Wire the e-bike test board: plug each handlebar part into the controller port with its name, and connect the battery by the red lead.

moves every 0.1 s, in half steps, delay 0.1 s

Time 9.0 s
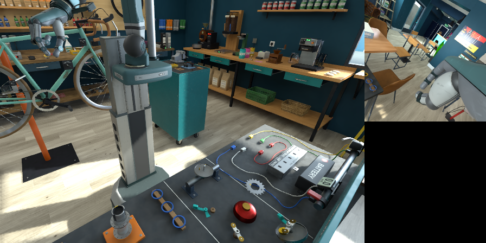C530 R398526396503595470451476416000t516539620i517551620m506544572e435448513

R420580535493526496500m500500502
R421580537493526496500
R424580541495524497500i500502500
R425578544496524495500
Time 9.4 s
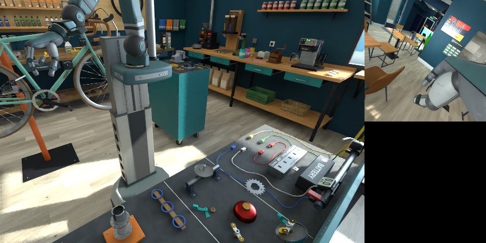C530 R381544403500594465435473429015t515525625i515568625m506543574e430448504

R426578545496526495500
R428580545496524495500
R433584548497524496500
R435584549498524495500
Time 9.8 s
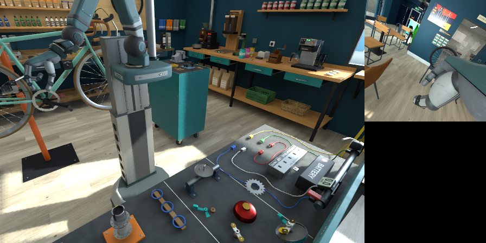C530 R369559411497593462424474441015t515525625i515568625m506543574e424450497

R439586551497524494500
R440586552496524495500
R442586553495522497500
R444586554496522498500
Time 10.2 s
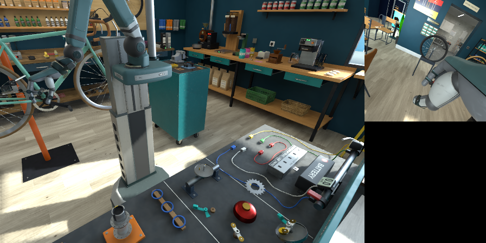C530 R355579422494592460413476457015t515525625i515568625m506543574e406458484

R446586555497522496500
R447588556496522495500
R451588558495522497500
R452588556495522497500
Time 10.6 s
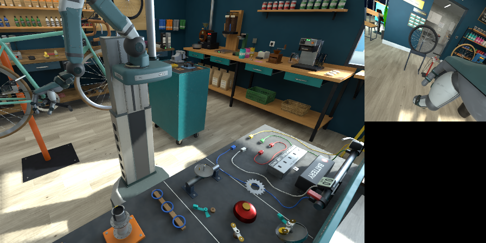C530 R346595431491591459407477470015t515525625i515568625m506543574e394467478

R455580551496520498500
R462570546496518498500
R472552535498514499500
R481534524498508499500
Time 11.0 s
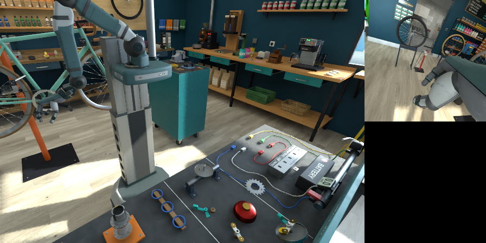C530 R338610441487590457404478483015t515525625i515568625m506543574e378481475

R491516513500504500500
hold
hold
hold
hold
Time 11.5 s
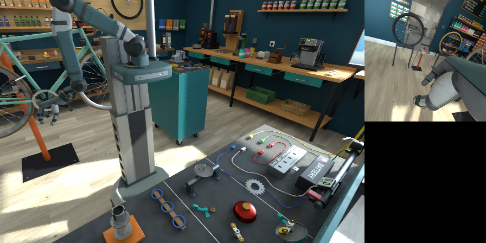C530 R336613443486589457403478486015t515525625i515568625m506543574e374486475

B500500502
B500500506
B500500510
B500500515
B500500519
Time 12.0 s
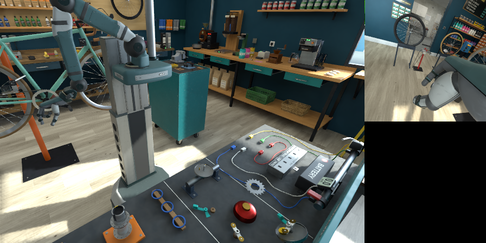C530 R338613441487589457404478483015t515525625i515568625m506543574e375486474

B500500523
B500500527
B500500531
B500500535
